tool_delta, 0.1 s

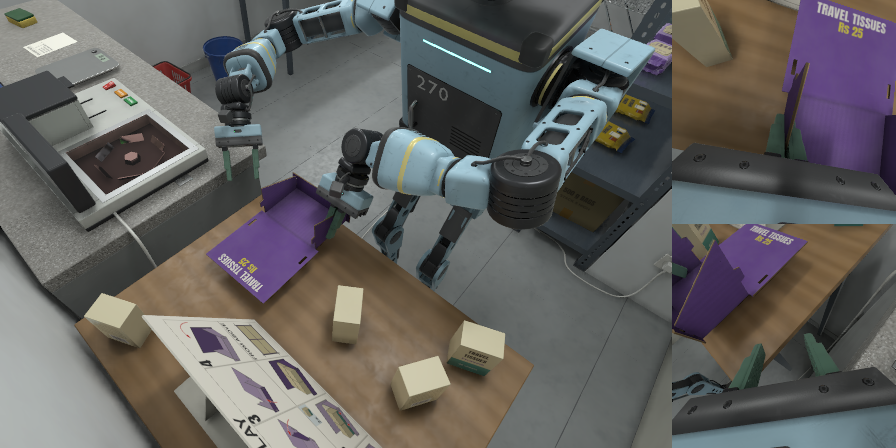R -214 696 694, 10 69 -72, -99 -2 -15, 56. L 5 691 517, -32 87 -38, -76 0 65, 2. Base. Camera 1644, 2 79 62, 100 -3 0

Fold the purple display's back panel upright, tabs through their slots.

R515523520511500491467 L492504483492500513498
